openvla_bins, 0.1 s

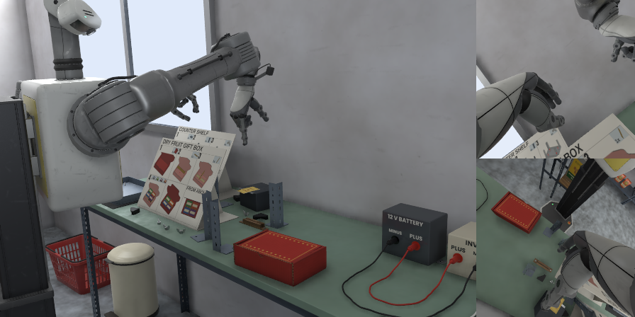R 58 -94 1634, 43 75 51, -63 65 -43, 73, tips 9 -10 133, 17 112 134, 6 47 81, -11 43 71. L -170 -162 1793, 60 66 46, -64 74 -22, 24, tips 15 -31 135, 25 -71 135, 7 -71 135, -11 -43 71. Base. Camera 613, -5 -98 -22

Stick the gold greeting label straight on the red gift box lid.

128 128 128 128 128 128 180 128 128 128 128 128 128 128 128 128 128 128 128 128 128 128 128 128 128 59 128 128 128 128 128 128 128 128 128 128 128 128 130 150 125
